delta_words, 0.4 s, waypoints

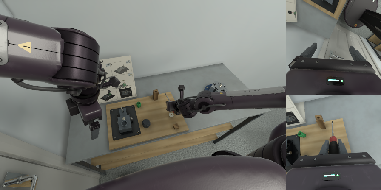R 169 603 401, -8 77 63, 99 0 13, 30. L -184 377 182, -26 96 -10, 56 6 -83, 110. Base. Head -17 52. Camera 751, 0 79 61, 100 0 0

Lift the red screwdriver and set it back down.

R right 40 down 52 away 23 tipaway 17 ccw 4 tipleft 3 close 30 L right 0
